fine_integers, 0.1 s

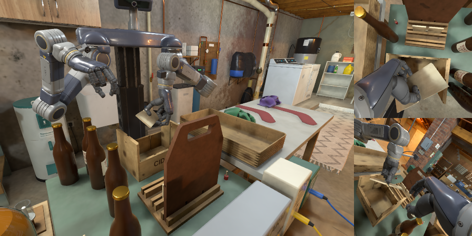R 401 -241 318, 18 25 -95, 74 60 30, 30, tips 15 24 124, 24 69 125, 6 70 125, -10 40 66, -21 39 60. L 430 -89 195, -34 -60 -73, -53 -51 67, 18, tips 17 -23 107, 17 -68 108, 6 -45 63, -10 -42 56, -22 -41 51. Base. Camera 1034 -359 463, -78 51 -36, 53 85 3
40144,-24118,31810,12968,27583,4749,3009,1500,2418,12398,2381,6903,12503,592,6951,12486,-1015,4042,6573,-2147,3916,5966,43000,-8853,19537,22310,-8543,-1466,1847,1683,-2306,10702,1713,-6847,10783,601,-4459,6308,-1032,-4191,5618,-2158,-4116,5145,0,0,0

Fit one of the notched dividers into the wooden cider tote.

39414,-21640,32444,11292,28116,5490,3024,1510,2368,12400,2380,6924,12500,593,6884,12494,-988,4055,6624,-2081,3904,6004,42983,-8890,20454,21895,-7371,-1576,321,1668,-2671,10525,1806,-6294,10610,600,-4461,6300,-1055,-4216,5579,-2114,-4114,5147,-8,3,0
